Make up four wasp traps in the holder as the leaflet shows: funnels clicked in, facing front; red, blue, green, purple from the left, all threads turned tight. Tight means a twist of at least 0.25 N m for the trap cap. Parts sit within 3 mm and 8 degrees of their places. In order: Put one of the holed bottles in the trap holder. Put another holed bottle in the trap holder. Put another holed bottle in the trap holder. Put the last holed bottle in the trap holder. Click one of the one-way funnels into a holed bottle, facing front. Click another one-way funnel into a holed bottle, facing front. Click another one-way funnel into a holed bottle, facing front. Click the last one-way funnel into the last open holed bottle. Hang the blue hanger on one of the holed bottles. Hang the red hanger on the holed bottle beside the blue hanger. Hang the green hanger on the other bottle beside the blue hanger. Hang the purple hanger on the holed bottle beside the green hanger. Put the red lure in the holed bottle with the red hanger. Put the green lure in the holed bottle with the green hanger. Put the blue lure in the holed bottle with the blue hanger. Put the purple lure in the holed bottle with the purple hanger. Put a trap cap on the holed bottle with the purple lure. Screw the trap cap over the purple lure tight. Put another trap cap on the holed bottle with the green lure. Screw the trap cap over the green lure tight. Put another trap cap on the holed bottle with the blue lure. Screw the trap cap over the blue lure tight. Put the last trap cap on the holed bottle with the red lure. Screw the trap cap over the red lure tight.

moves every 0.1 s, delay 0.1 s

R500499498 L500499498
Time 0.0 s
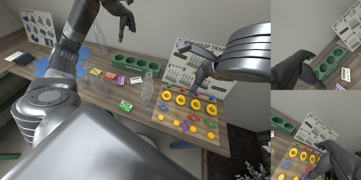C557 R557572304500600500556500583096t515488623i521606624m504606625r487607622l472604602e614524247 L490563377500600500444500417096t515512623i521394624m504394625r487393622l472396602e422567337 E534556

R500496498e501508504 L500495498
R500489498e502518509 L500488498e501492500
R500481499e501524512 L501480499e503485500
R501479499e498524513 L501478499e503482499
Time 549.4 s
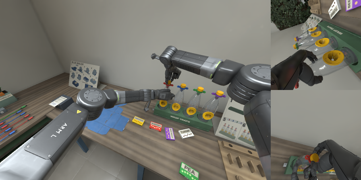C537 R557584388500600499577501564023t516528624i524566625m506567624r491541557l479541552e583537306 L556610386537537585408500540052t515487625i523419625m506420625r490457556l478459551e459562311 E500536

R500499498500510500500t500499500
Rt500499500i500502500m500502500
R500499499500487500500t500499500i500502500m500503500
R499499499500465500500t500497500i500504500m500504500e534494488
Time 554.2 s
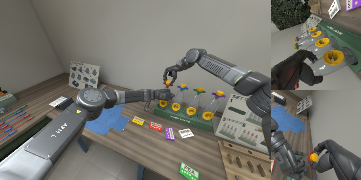C537 R557584387499600500437500578025t516527625i524567626m506566626r491540565l479539560e601547299 L556610386537537585408500540052t515487625i523419625m506421625r490457556l478459551e459562311 E500536

R499499498500516499500t502521493i498491497m500493496r500500497l501500497
R499498497500536499500t501520493i499489497m500491496r500500497
R499498498500547500500t502521493i498487496m500489496r500500497l501501497
R499498499501551500500i498486496m499488496r500500497
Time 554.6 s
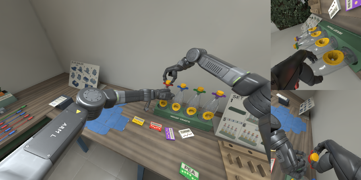C537 R557584387500600499445501584023t515530623i524567625m506567624r490540563l479539557e602547298 L556610386537537585408500540052t515487625i523419625m506421625r490457556l478459551e459562311 E500536

R499498499500552500500r500500497l500500498
R498498499500555500500i498487497r500500497l500500498e480482510
R498498499500557500500
R499498499501557499500r500501498l500501498e461485519
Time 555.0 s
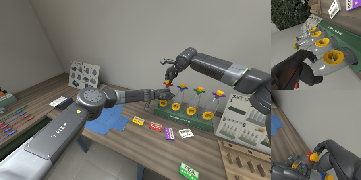C537 R557584387500600500509501600022t515529624i524566625m505566624r490540559l479539554e600541298 L556610386537537585408500540052t515487625i523419625m506420625r490457556l478459551e459562311 E500536

R500498499500557499500
R500499499500557500500e445492522
R499498499500546500500t503522492m500490496r499501498l500501499
R499498498500527499500
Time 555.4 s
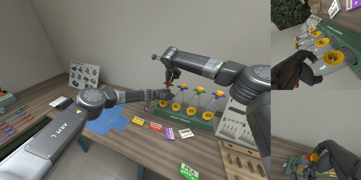C537 R557584387500600500574500567022t515529624i524566625m505566624r491541558l479540552e585537305 L556610386537537585408500540052t514487625i523419625m506420625r490457556l478459551e459562311 E500536

hold
Rr500502499
hold
Rt502517495i499491497m500493497r500501500
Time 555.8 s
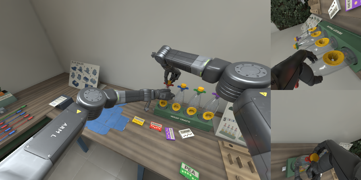C537 R558584387500600500588500548022t515529624i524566625m505566624r490542556l478541551e578537307 L557610386537537585408500540052t514487625i523419625m506420625r490457556l478459551e460561311 E500536

Rt501506499i500497499m500497499r500499500
R498498499500499500500t500499500i500501500m500501500
Rt500499500i500501500m500501500
R499498499500495500500t500499500i499502500m500502500
